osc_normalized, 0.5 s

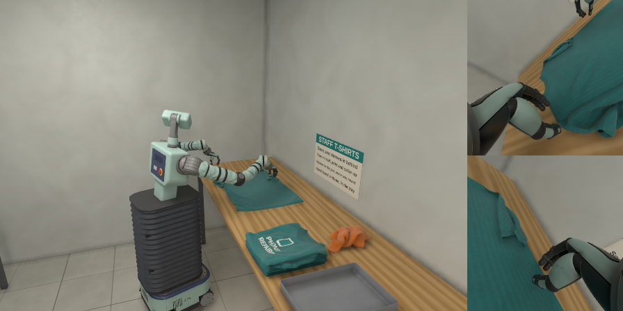R 744 -208 92, 17 3 -99, 97 16 17, 18, tips 12 24 104, 18 54 105, 4 54 105. L 465 154 140, 3 0 -100, -100 1 -3, 36, tips 12 -15 105, 18 -64 105, 4 -64 106. Base. Camera -701 -1837 960, 53 79 -31, 83 -56 -1

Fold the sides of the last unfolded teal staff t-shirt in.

[0.000, -0.004, -0.001, 0.000, 0.000, 0.000, 0.56, 0.000, 0.000, 0.000, 0.000, 0.000, 0.000, 0.000, 0.000, 0.000, 0.000, -0.004, 0.000, 0.000, 0.000, 0.000, 0.11, 0.000, 0.000, 0.000, 0.000, 0.000, 0.000, 0.000, 0.000, 0.000, -0.125, 0.025, -0.372]
